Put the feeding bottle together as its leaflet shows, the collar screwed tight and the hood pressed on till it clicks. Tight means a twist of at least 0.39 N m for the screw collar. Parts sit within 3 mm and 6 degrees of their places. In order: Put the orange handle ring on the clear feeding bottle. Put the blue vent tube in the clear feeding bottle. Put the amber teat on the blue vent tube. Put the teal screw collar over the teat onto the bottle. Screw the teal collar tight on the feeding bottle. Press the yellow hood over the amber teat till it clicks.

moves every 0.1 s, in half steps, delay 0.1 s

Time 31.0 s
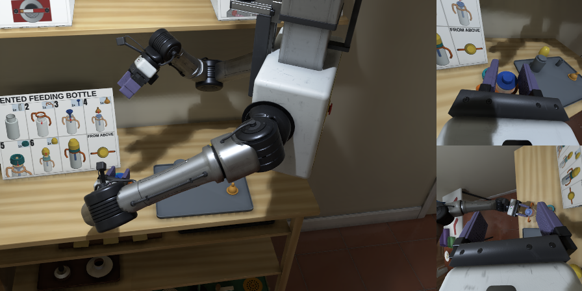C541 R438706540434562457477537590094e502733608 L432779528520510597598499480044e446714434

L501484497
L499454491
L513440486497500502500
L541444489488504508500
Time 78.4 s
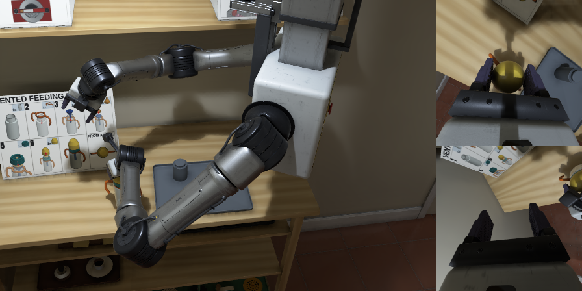C541 R403723534453585521585551486070e479705582 L430780530468580551584500554057e462738427

L500512500
L502514499
hold
L502500499
hold
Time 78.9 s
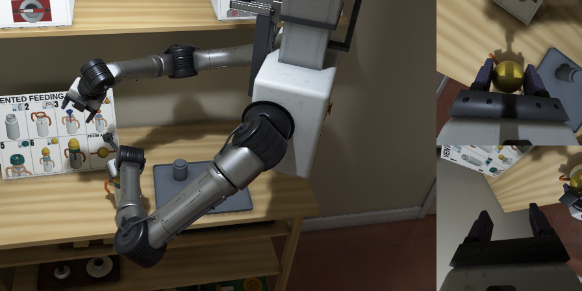C541 R403723534452585521585551486070e479705582 L430780530468580551584500554057e463738427

hold
hold
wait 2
L500500500500500500516
hold
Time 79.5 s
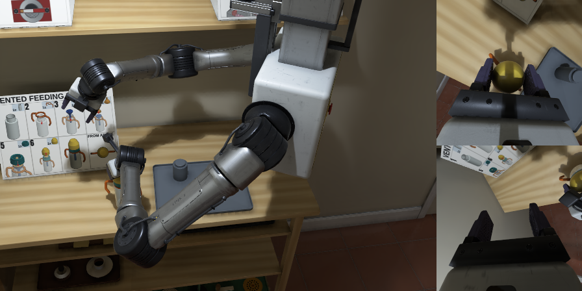C541 R403723534453585521585551486070e479705582 L430780530468580551584500554057e463738427

hold
hold
hold
hold
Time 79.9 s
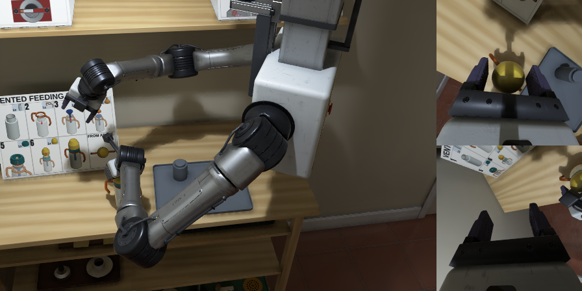C541 R403723534453585521585551486070e479705582 L430780530468580551584500554073e463738427

L502492499
L505462494
L507436478
L506424452
L505432423
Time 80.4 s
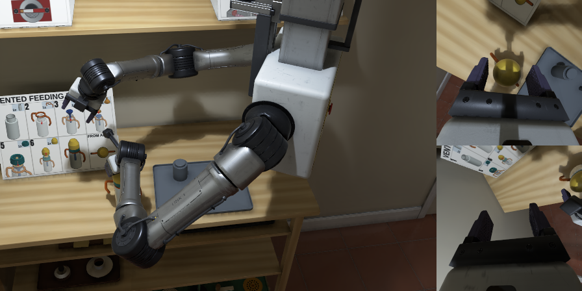C541 R403723534453585521585551486070e479705582 L431772528468580551584500554073e462736424

L502450401
L498466387e529438395
L494476382e538432396
L494480382e545428400
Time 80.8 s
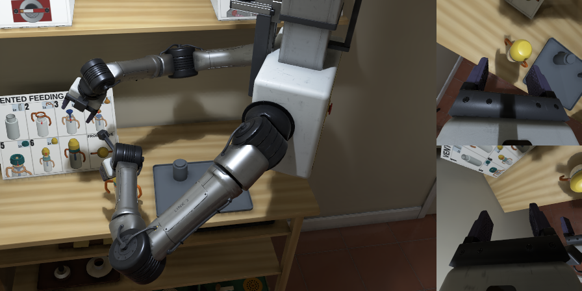C541 R403723534453585521585551486070e479705582 L432761508468580551584500554073e465724405

L494482382
L494480382
L492480384
L493484391
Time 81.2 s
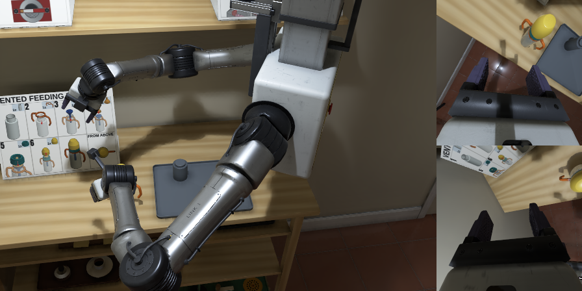C541 R403723534453585521585551486070e479705582 L430756483468580551584500554073e476708385

L495486409
L496490435
L497496468
hold
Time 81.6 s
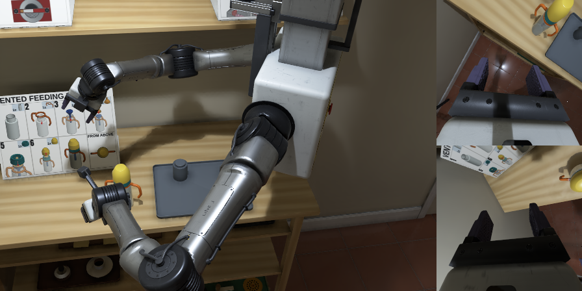C541 R403723534453585521585551486070e479705582 L429753463468580551584499554073e487694374

hold
L500500500
hold
hold
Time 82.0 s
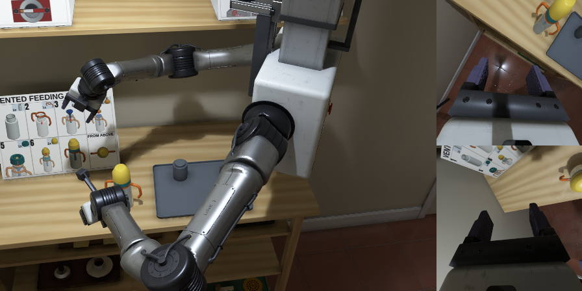C541 R403723534453585521585551486070e479705582 L429753462468580551584499554073e487694373

hold
hold
hold
hold
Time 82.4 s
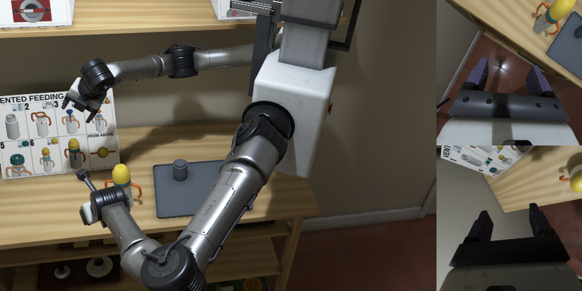C541 R403723534453585521585551486070e479705582 L429753462468580551584499554073e487694373

hold
hold
hold
hold
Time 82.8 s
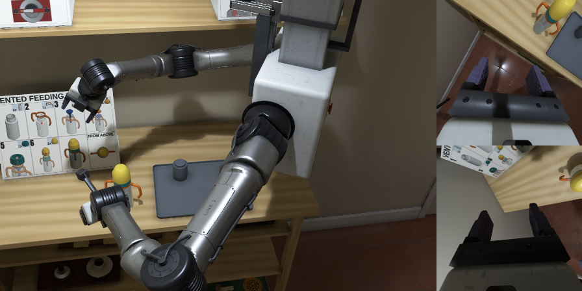C541 R403723534453585521585551486070e479705582 L429753462468580551584499554073e487694373

done
